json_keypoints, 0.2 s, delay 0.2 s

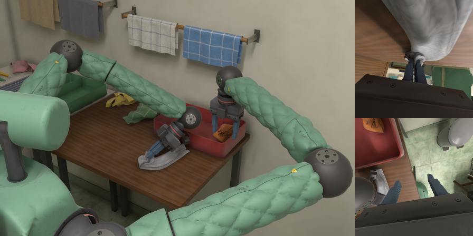R 780 -162 161, 0 1 -100, 0 -100 -1, 70. L 659 85 35, -61 46 -64, -60 -80 0, 6. Camera -357 -710 903, 73 48 -48, 56 -83 2
{"right": {"points": [779.2, -162.8, 280.7, 779.6, -117.4, 161.0, 779.4, -207.0, 160.5]}, "left": {"points": [732.9, 29.3, 111.6, 651.6, 74.6, 34.8, 667.0, 95.0, 34.8]}}

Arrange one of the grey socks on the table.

{"right": {"points": [779.3, -162.9, 280.6, 779.7, -117.4, 160.8, 779.5, -207.0, 160.3]}, "left": {"points": [738.7, 23.9, 111.2, 643.7, 51.4, 34.6, 686.1, 107.7, 34.7]}}
